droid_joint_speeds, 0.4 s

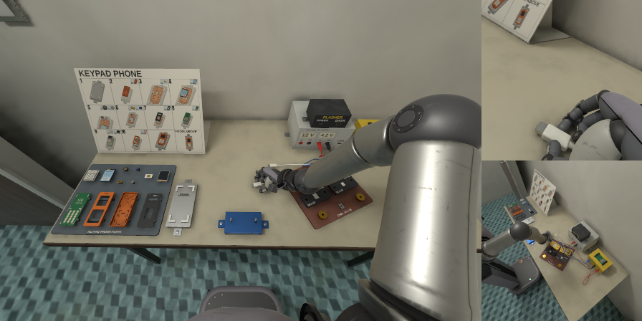R joints 122 20 9 113 -61 28 44, 469 -57 -2, -12 51 -85, 97 24 0, 5, tips 15 26 90, 15 50 92, 5 37 55, -8 34 50. Torso joints 742. Base. Camera 125 -1 587, 61 0 -79, 0 -100 0

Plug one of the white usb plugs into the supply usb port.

[0.19, 0.03, -0.04, 0.12, 0.07, -0.05, 0.03, 1.00, 0.002, 0.000, 0.001, 0.001, 0.002, 0.000, 0.000, 0.003, -0.004, 0.000, 0.003, -0.003, 0.000, 0.000, 0.000, 0.000]
